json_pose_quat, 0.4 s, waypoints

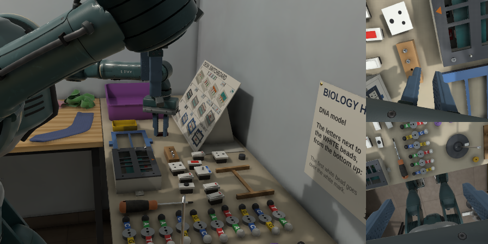R 349 -50 389, 0 0 -100, 0 -100 0, 110. L 449 361 107, 0 -1 -100, -90 44 -1, 20. Base. Camera 244 -726 562, 24 91 -35, 97 -24 4
{"right": {"position": [0.349, -0.050, 0.389], "rotation": [0.000, -1.000, 0.000, 0.000], "gripper": 0.110}, "left": {"position": [0.449, 0.361, 0.107], "rotation": [0.001, 0.528, -0.849, 0.004], "gripper": 0.020}, "base": [0.000, 0.000, 0.000]}

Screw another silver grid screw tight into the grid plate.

{"left": {"position": [0.487, 0.359, 0.087], "rotation": [-0.002, 0.699, -0.715, 0.006]}}
